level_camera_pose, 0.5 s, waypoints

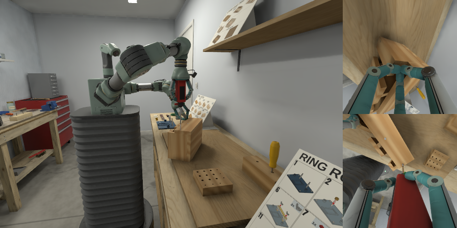R 41 109 825, -2 100 1, 6 1 -100, 32, tips 0 -16 143, 28 5 142, -21 16 145. L 93 279 1065, 47 85 -24, 77 -26 58, 0, tips 0 9 141, 7 -1 140, -5 -3 141. Base. Camera 462, 0 22 97, 100 1 0
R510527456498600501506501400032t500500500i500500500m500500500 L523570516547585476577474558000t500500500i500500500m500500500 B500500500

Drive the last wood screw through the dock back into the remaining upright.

R510530456498600501506501400017t500533474i458487470m545472456 L523570516547585476577474558028t500472478i470515467m531519462
